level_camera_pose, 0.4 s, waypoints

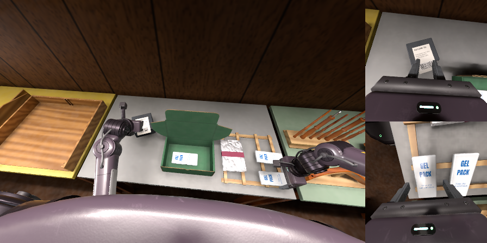R 455 692 163, 0 100 0, 8 0 100, 88. L -231 592 400, 5 77 64, 100 0 -9, 32. Base. Camera 759, 0 82 57, 100 0 0
R614673291500600500508500600088 L442648350505577564600500491032 B500500500

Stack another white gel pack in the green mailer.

R613682291500600500508500600088
